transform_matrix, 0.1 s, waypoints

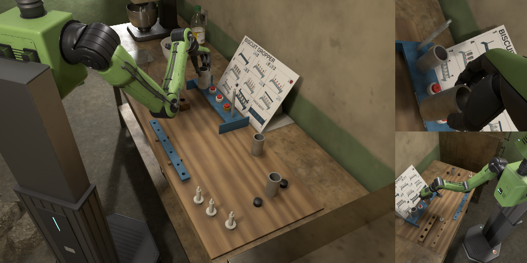R 555 -323 228, -5 -27 -96, 98 -18 0, 39, tips 15 20 124, 25 74 125, 6 74 125, -10 44 55. Base. Camera -622 -697 969, 71 24 -66, 32 -95 0
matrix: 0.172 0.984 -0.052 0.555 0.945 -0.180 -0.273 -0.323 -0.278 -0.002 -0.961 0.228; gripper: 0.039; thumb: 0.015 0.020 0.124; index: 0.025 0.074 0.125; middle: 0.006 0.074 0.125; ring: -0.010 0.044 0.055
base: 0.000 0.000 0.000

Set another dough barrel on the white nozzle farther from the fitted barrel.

matrix: 0.358 0.929 -0.098 0.569 0.893 -0.371 -0.255 -0.389 -0.273 0.004 -0.962 0.210; gripper: 0.025; thumb: 0.016 0.034 0.121; index: 0.024 0.068 0.124; middle: 0.006 0.068 0.123; ring: -0.010 0.043 0.056
base: 0.000 0.000 0.001
